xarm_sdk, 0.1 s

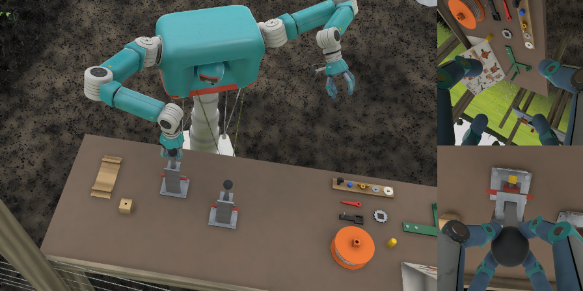R 468 -251 1091, 0 0 -100, 87 49 0, 26, tips 0 -20 122, 20 0 122, 0 20 122, -20 0 122. L 403 431 1193, 69 19 -70, -68 -17 -71, 74, tips 0 44 123, 43 0 123, 0 -43 123, -43 0 123. Base. Camera 1355 -384 2458, -53 19 -83, 25 97 5
right.set_servo_cartesian([468.1, -251.3, 1091.0, -179.9, -0.2, 119.6])
right.set_gripper_position(177)
right.move_thumb(0.0, -19.9, 121.7)
right.move_index(19.9, 0.0, 121.6)
right.move_middle(0.0, 19.8, 122.2)
right.move_ring(-19.7, 0.0, 122.5)
left.set_servo_cartesian([403.4, 431.1, 1192.6, -134.7, 0.6, -75.4])
left.set_gripper_position(498)
left.move_thumb(0.0, 43.8, 123.0)
left.move_index(43.2, 0.0, 122.8)
left.move_middle(0.0, -43.5, 123.1)
left.move_ring(-43.5, 0.0, 122.9)
base.move(0.0, 0.0, 0.0)

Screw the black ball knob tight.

right.set_servo_cartesian([468.7, -251.3, 1090.8, -180.0, -0.3, 128.3])
right.set_gripper_position(76)
right.move_thumb(0.0, -3.8, 113.7)
right.move_index(-3.7, 0.0, 108.8)
right.move_middle(0.0, -2.9, 109.7)
right.move_ring(4.5, 0.0, 108.8)
left.set_servo_cartesian([404.3, 431.3, 1192.2, -134.8, 0.6, -75.4])
left.set_gripper_position(502)
left.move_thumb(0.0, 44.0, 123.0)
left.move_index(43.6, 0.0, 122.8)
left.move_middle(0.0, -43.6, 123.0)
left.move_ring(-43.0, 0.0, 123.2)
base.move(0.1, 0.0, 0.0)
